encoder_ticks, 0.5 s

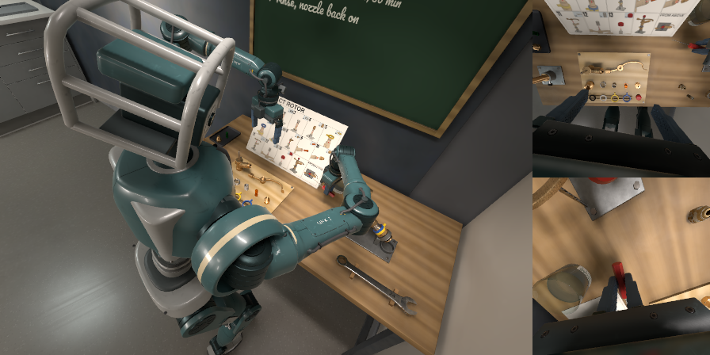R joints 80 13 -94 58 -95 77 -46, 575 -72 81, 2 3 -100, -100 -4 -2, 15. L joints 134 37 -124 110 -59 76 -119, 407 160 302, -1 0 -100, 4 -100 0, 110. Torso joints 427. Base. Camera -73 -396 850, 46 50 -73, 78 -62 7
2957,2193,975,2707,973,2923,1524,15,3575,2467,637,3305,1382,2914,698,110,427,0,0,2048

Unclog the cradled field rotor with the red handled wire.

3023,2323,1021,2867,1026,2904,2072,0,3576,2466,637,3304,1384,2915,698,110,426,0,0,2048
